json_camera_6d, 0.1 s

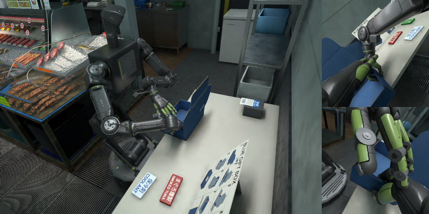R 74 155 1184, -9 72 69, 50 -57 66, 4, tips 16 39 123, 20 58 125, 4 59 124, -12 59 121, -28 57 109. L 7 61 1170, 18 85 50, -61 -30 73, 14, tips 61 -99 78, 25 -136 104, 6 -120 125, -17 -139 103, -39 -121 87. Base. Camera 870, -7 -80 -60
{"right": {"position": [0.074, 0.155, 1.184], "rotation": [-0.863, -0.400, 0.308, 0.497, -0.566, 0.658], "gripper": 0.004, "thumb": [0.016, 0.039, 0.123], "index": [0.020, 0.058, 0.125], "middle": [0.004, 0.059, 0.124], "ring": [-0.012, 0.059, 0.121], "little": [-0.028, 0.057, 0.109]}, "left": {"position": [0.007, 0.061, 1.170], "rotation": [-0.769, 0.439, -0.465, -0.613, -0.300, 0.730], "gripper": 0.014, "thumb": [0.061, -0.099, 0.078], "index": [0.025, -0.136, 0.104], "middle": [0.006, -0.120, 0.125], "ring": [-0.017, -0.139, 0.103], "little": [-0.039, -0.121, 0.087]}, "base": [0.000, 0.000, 0.000]}

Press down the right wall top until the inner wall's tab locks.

{"right": {"position": [0.071, 0.155, 1.189], "rotation": [-0.868, -0.370, 0.332, 0.493, -0.559, 0.666], "gripper": 0.000, "thumb": [0.017, 0.057, 0.115], "index": [0.020, 0.047, 0.121], "middle": [0.004, 0.054, 0.123], "ring": [-0.013, 0.057, 0.120], "little": [-0.028, 0.056, 0.109]}, "left": {"position": [0.012, 0.060, 1.166], "rotation": [-0.767, 0.441, -0.467, -0.614, -0.292, 0.733], "gripper": 0.000, "thumb": [0.042, -0.065, 0.089], "index": [0.017, -0.055, 0.126], "middle": [0.005, -0.050, 0.096], "ring": [-0.011, -0.051, 0.104], "little": [-0.030, -0.062, 0.101]}, "base": [0.000, 0.000, 0.000]}
